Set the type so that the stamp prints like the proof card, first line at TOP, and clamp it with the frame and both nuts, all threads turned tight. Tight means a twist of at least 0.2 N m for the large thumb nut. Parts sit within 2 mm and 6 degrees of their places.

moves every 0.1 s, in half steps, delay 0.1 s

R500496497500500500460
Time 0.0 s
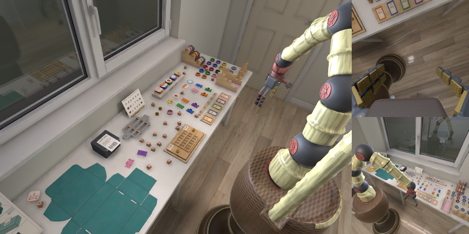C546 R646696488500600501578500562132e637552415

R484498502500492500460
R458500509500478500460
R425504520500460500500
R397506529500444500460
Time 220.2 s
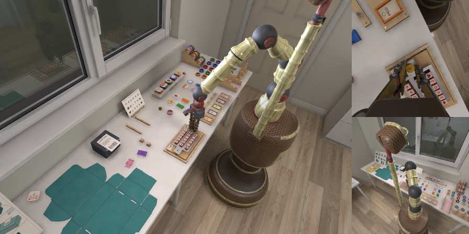C546 R547752478501600500547500412023e611601487

hold
R503496500501500501510
R503496500501500501506
hold
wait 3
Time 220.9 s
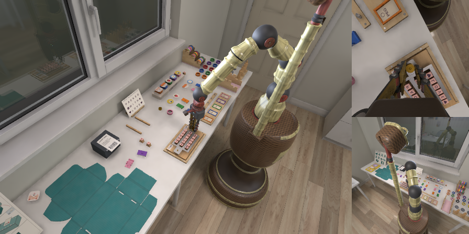C546 R547752478500600500547500412023e612601487

hold
hold
hold
hold
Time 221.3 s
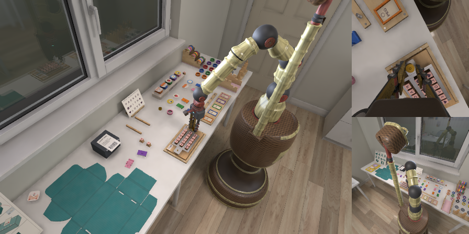C546 R547751478500600501547500412029e612601487

R503498500500476500500
R503498500497432500500
R503496500497400500500
R501496501500388500500
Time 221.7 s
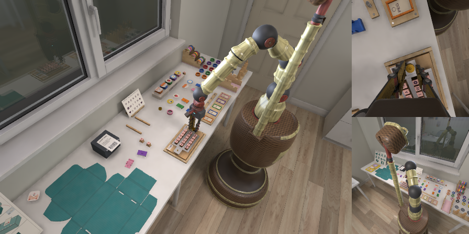C546 R547752478500600500578500437029e612601487

R501496499500386500500
R501498499500386500500
R503496500499388499500
R503496500499388499500
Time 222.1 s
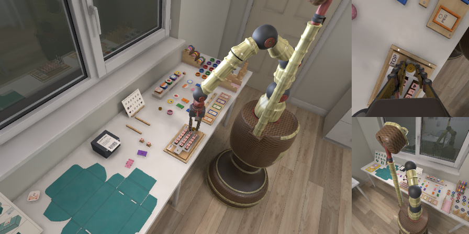C546 R547752478500600500599500512029e611601487

R501496501499386501500
R503496500499386501500
R503496500500386500500
R501496499500386500500
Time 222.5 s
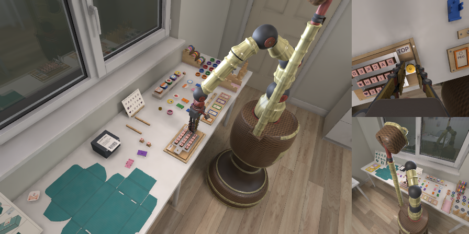C546 R547751478500600500560500580029e612600487

R501498499500388500500
R503498500499388499500
R503496500499386499500
R501496501500386500500
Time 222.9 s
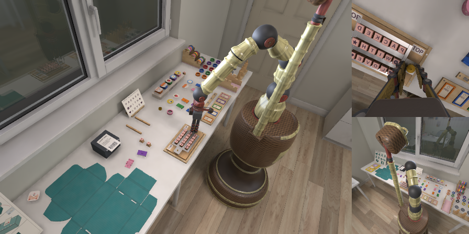C546 R547752478500600500484500599029e611601487

R501496501499386501500
R503496500500388500500
R501496499500388500500
R501498499500386500500
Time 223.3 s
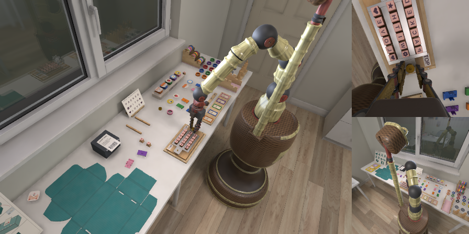C546 R547751478500600500424500565029e611600487

R503498500497386500500
R503496500497386500500
R503496500500388500500
R503496500500386500500
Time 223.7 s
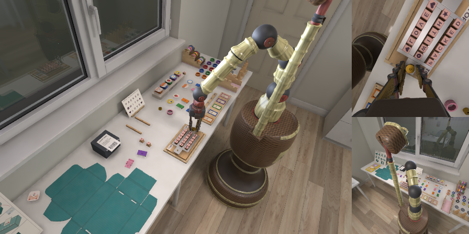C546 R547752478500600500401500489029e611600487

R501496499500386500500
R500496500499386501500
R503496500499412501500
R504496501500454500500
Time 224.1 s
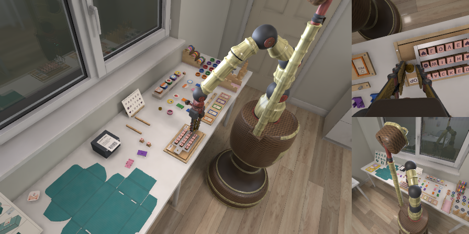C546 R547752478500600500438500422029e611600487

R503496500
hold
hold
R503498500500500500484
hold
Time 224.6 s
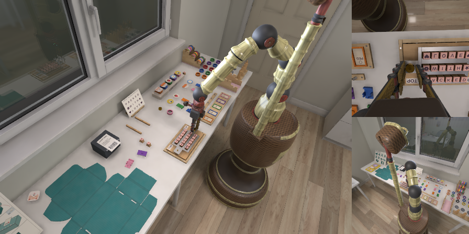C546 R547752478500600500448500415029e611600487

hold
hold
hold
hold
hold
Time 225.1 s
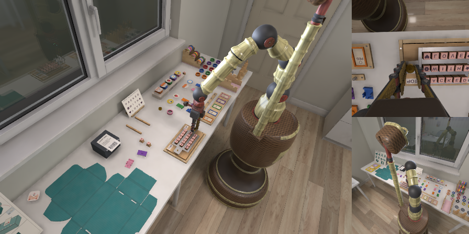C546 R547752478500600500447500415024e611601487

hold
hold
hold
R501496499499524501500
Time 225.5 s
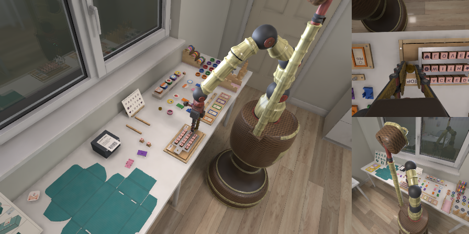C546 R547752478500600500447500415023e611601487

R501496499500568500500
R501496499501602501500
R501496499501614501500
R501496499501616501500
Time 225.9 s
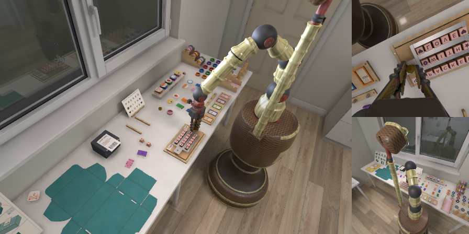C546 R547752478500600500413500451023e611600487

R501496499500616500500
R503496500500616500500
R503496500501616501500
R503496500501616501500
